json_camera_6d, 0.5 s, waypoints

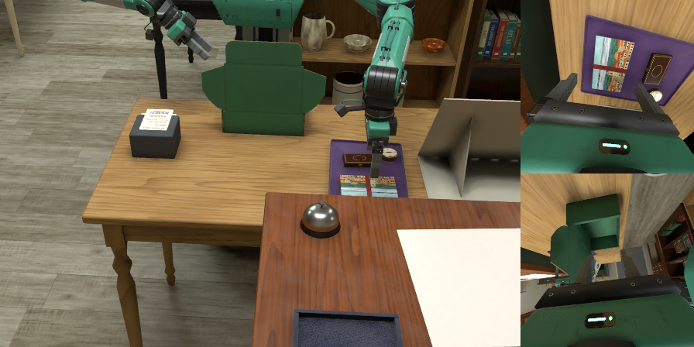R -156 -353 1772, 70 61 37, 6 -57 82, 49. L 276 -36 1505, 0 82 58, 8 -58 81, 110. Base. Camera 954, 0 -81 -58
{"right": {"position": [-0.156, -0.353, 1.772], "rotation": [-0.709, 0.550, 0.441, 0.065, -0.572, 0.817], "gripper": 0.049}, "left": {"position": [0.276, -0.036, 1.505], "rotation": [-0.997, -0.045, 0.064, 0.078, -0.576, 0.814], "gripper": 0.110}, "base": [0.000, 0.000, 0.000]}

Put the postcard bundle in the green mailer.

{"right": {"position": [-0.156, -0.353, 1.772], "rotation": [-0.709, 0.552, 0.440, 0.063, -0.571, 0.818], "gripper": 0.049}, "left": {"position": [0.271, 0.030, 1.561], "rotation": [-0.998, -0.035, 0.052, 0.063, -0.578, 0.813], "gripper": 0.110}, "base": [0.000, 0.000, 0.000]}
